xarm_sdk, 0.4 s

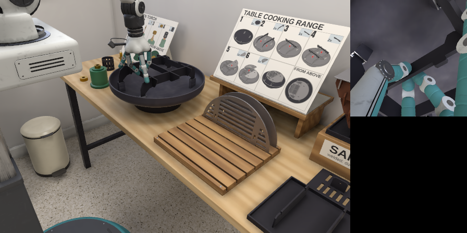R 492 169 146, 4 0 -100, 100 1 4, 2, tips 0 -7 147, 100 -32 140, 5 8 147, -6 8 147, -99 -32 140. Base. Camera -51 -716 568, 54 65 -53, 77 -63 1
arm.set_servo_cartesian([492.0, 168.8, 146.4, 177.7, 0.3, 90.8])
arm.set_gripper_position(10)
arm.move_thumb(0.0, -7.2, 146.5)
arm.move_index(99.6, -31.9, 140.4)
arm.move_middle(5.4, 7.7, 147.0)
arm.move_ring(-6.4, 7.9, 146.6)
arm.move_little(-99.3, -32.4, 140.4)
base.move(0.0, 0.0, 0.0)

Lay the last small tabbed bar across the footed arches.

arm.set_servo_cartesian([491.1, 168.5, 144.3, 177.6, 0.3, 90.8])
arm.set_gripper_position(27)
arm.move_thumb(0.0, -8.3, 146.6)
arm.move_index(99.8, -32.1, 140.4)
arm.move_middle(7.1, 7.9, 147.0)
arm.move_ring(-8.0, 8.2, 146.8)
arm.move_little(-99.4, -32.4, 140.8)
